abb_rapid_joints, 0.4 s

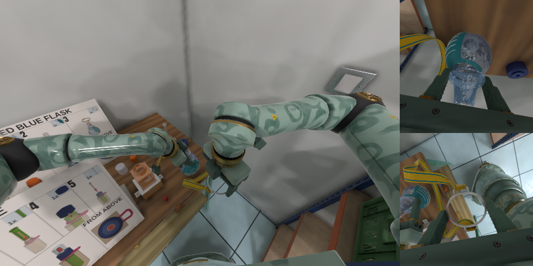R joints 91 30 -85 133 -130 116 126, 309 -87 1026, 0 1 -100, -89 -47 0, 71. L joints 83 28 -102 102 76 -53 35, 482 2 903, 26 -46 -85, 89 46 3, 59. Torso joints 353. Base. Camera 142 -10 1392, 70 -8 -71, -12 -99 0
T_ROB_R: MoveAbsJ [91.3,30.5,-84.8,133.3,-130.1,116.0,126.2], vmax, fine, tool0;
T_ROB_R: g_MoveTo 71.1;
T_ROB_L: MoveAbsJ [82.9,27.6,-101.5,102.0,75.6,-53.3,35.0], vmax, fine, tool0;
T_ROB_L: g_MoveTo 58.8;
Set_torso [352.6];
Set_base [0.0,0.0,0.0];

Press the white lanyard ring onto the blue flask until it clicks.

T_ROB_R: MoveAbsJ [91.5,30.3,-84.9,133.3,-130.1,116.1,126.1], vmax, fine, tool0;
T_ROB_R: g_MoveTo 61.2;
T_ROB_L: MoveAbsJ [82.4,27.5,-101.6,101.7,74.8,-53.0,35.0], vmax, fine, tool0;
T_ROB_L: g_MoveTo 50.8;
